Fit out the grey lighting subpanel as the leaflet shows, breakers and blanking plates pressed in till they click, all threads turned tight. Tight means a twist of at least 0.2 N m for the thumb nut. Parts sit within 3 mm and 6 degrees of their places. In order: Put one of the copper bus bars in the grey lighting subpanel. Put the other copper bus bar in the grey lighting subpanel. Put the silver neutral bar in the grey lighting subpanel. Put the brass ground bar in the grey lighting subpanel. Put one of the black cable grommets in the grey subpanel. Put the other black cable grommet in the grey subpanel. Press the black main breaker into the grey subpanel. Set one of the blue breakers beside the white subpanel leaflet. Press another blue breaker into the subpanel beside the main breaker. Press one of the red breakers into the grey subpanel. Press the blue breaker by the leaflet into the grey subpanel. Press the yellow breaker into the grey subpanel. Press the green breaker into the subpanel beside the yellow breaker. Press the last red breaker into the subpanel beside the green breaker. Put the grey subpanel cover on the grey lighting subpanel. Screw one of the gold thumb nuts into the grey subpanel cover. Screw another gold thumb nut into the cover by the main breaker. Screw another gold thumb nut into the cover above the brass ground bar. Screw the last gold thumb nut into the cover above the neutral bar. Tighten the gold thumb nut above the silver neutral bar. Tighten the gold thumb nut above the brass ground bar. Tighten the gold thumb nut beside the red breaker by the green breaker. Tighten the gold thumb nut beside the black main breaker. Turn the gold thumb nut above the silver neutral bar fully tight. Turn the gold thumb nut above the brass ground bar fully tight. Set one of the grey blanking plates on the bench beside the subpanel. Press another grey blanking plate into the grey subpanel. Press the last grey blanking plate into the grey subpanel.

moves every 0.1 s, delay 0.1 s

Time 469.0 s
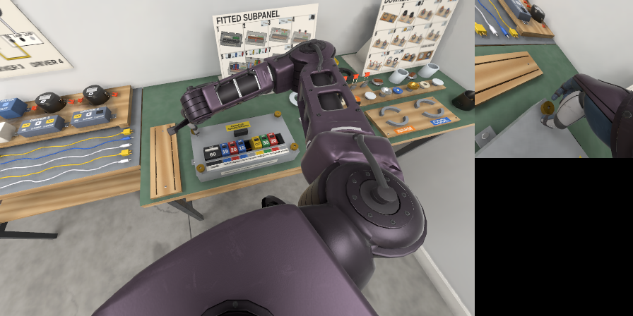C562 R459607338500600500447500585021t513516604i512562605m506537562r492534555l482533550e538551334

R523489536500481499500
R528496544500477499500
R530499547500475500500
R529500547500474500500
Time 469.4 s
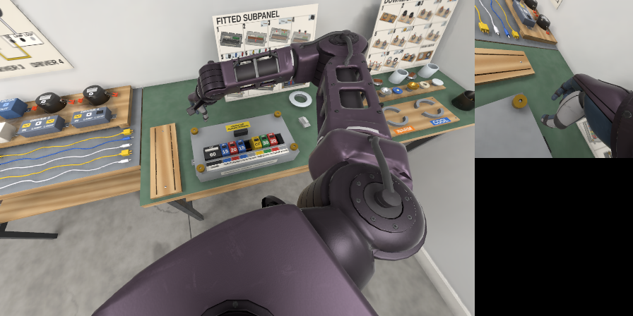C562 R468603353501600500426501567021t513516604i512562605m506537562r492534555l482533550e553548331

R529500547500475500500
R529500547501475500500
R525499540501478501500
R519499530501482501500
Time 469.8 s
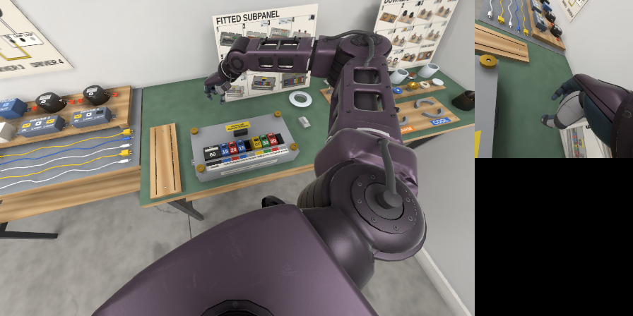C562 R480603372501600500408501539021t513516604i512562605m506537562r492534555l482533550e557549330

R511500518501489500500
R505500507
R501499500500498500500
hold
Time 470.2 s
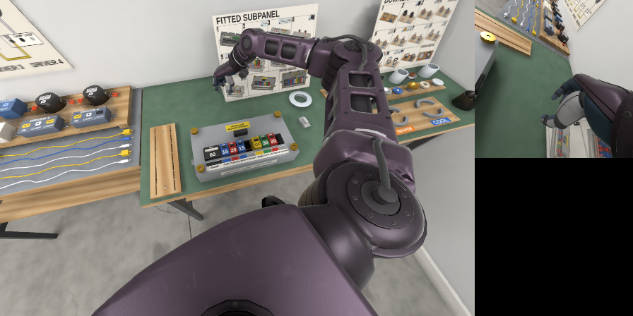C562 R485604379500600500404500526021t513516604i512562605m506537562r492534555l482533550e556551330

hold
B499500499
B494504490
B483511473
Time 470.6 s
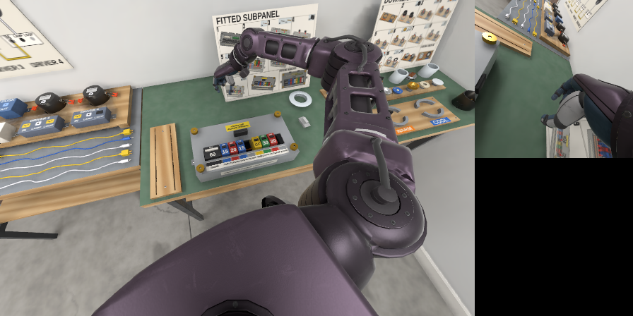C562 R485604379500600500403500526021t513516604i512562605m506537562r492534555l482533550e556551329

B472520455
B465525443
B462528438
B463527439
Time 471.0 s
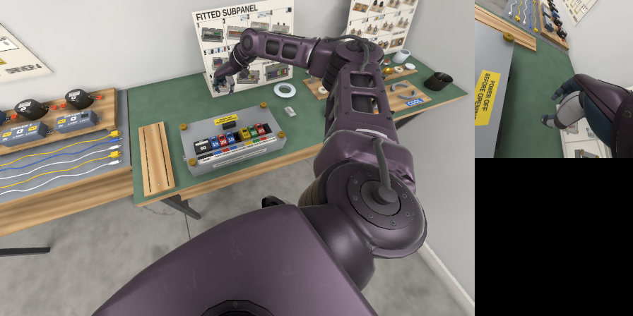C562 R485603378500600500403499526021t513516604i512562605m506537562r492534555l482533550e558550326

B469522449
B478515464
B489507482
hold
